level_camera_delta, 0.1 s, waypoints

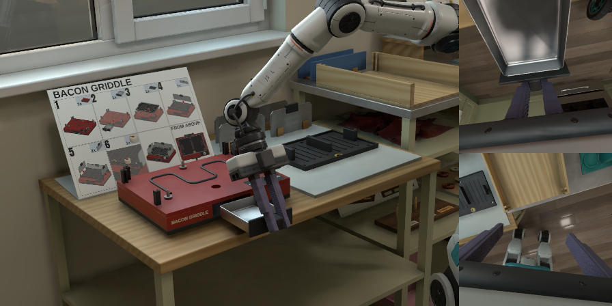R 633 241 2039, 0 100 0, 98 0 21, 128. L 80 646 1372, 28 86 -42, 83 0 55, 21. Base. Camera 698, -1 33 94, 100 4 0

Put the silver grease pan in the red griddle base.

R500500500 L498502504500499500479 B501500500
